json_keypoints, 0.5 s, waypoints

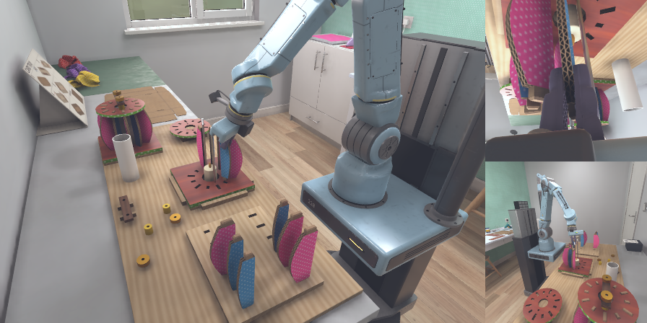R 401 -171 166, 20 -34 -92, 86 51 0, 7. Base. Camera 677 475 540, -38 -76 -53, -89 45 0
{"arm": {"points": [377.3, -130.4, 276.1, 389.3, -177.8, 165.7, 412.3, -164.2, 165.6]}, "base": [0.0, 0.0, 0.000]}

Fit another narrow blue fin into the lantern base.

{"arm": {"points": [377.7, -130.0, 268.0, 390.7, -176.0, 157.2, 411.8, -163.8, 157.3]}}
